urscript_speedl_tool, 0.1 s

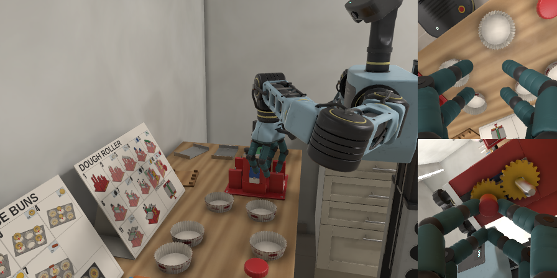R 228 488 1374, -27 0 -96, 48 86 -13, 13, tips 19 -13 130, 19 16 130, -19 5 127, -19 -4 127. L 149 377 874, 0 100 0, -74 0 -67, 31, tips 19 24 131, 19 -23 131, -19 -23 131, -19 24 131. Base. Camera 612, -1 32 95, 100 2 0

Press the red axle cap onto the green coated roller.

speedl(in_tool([0.000, 0.000, 0.042, 0.00, 0.00, 0.00]), a=5) # right
rq_move(255) # right
set_thumb([0.000, 0.000, 0.000]) # right
set_index([0.000, 0.000, 0.000]) # right
set_middle([0.000, 0.000, 0.000]) # right
set_ring([0.000, 0.000, 0.000]) # right
speedl(in_tool([0.000, 0.000, 0.000, 0.00, 0.00, 0.00]), a=5) # left
rq_move(184) # left
set_thumb([0.000, 0.000, 0.000]) # left
set_index([0.000, 0.000, 0.000]) # left
set_middle([0.000, 0.000, 0.000]) # left
set_ring([0.000, 0.000, 0.000]) # left
set_base([0.000, 0.000, 0.00])
